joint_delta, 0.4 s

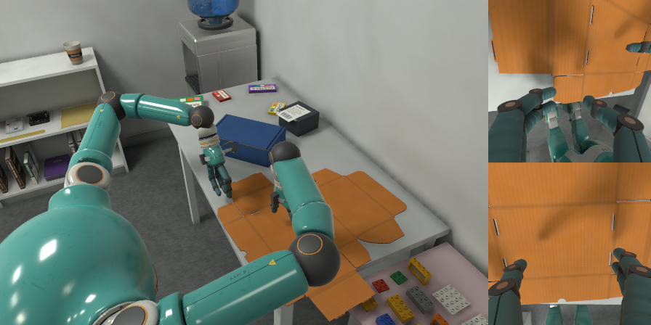R joints 131 43 -81 86 -81 91 -19, 550 -21 67, 6 -4 -100, 1 -100 4, 126, tips 0 -74 146, 12 73 147, -12 73 147. L joints 101 93 -61 119 -62 67 -42, 462 194 64, 1 -47 -88, 1 -88 47, 40, tips 0 29 145, 12 -28 146, -12 -28 146. Torso joints 303. Base. Camera 119 -612 855, 36 70 -62, 87 -49 -4

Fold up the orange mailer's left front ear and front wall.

R455491482516462457514498t500502500i500499499m500499499 L458487484507464458488499t500500500i500500500m500500500 B500500500
